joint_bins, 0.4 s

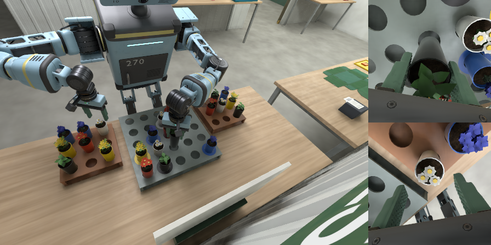R joints 128 74 -111 141 -91 83 -80, 318 -296 114, 0 1 -100, -56 -83 0, 67. L joints 104 6 -83 72 81 -94 30, 538 -7 100, -1 0 -100, -57 -82 1, 50. Torso joints 446. Base. Camera 923 -218 708, -55 35 -76, 44 89 10

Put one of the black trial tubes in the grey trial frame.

122 128 125 127 120 124 127 146 126 127 127 125 126 130 127 106 128 128 128 128
